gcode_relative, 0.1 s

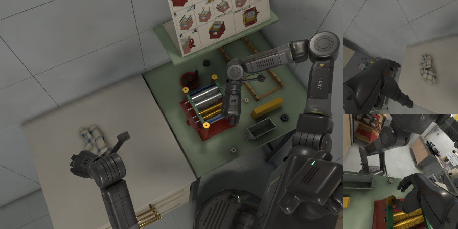R 286 -319 148, -1 -1 -100, -39 92 -1, 28, tips 13 27 124, 24 70 125, 6 71 126, -10 40 66, -21 39 60. L 596 153 387, 0 0 -100, -100 0 0, 96, tips 15 12 123, 21 -106 124, 4 -106 125, -13 -107 122, -28 -104 102. Base. Camera 241 254 1329, 22 -36 -91, -89 -45 -3

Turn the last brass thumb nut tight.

T1 G91 G1 X-1.4 Y-6.8 Z-0.3 A0.0 B0.0 C0.0 S36.9
T1 M100 (thumb) 0.6 -0.9 0.0
T2 G91 G1 X0.1 Y-0.5 Z0.0
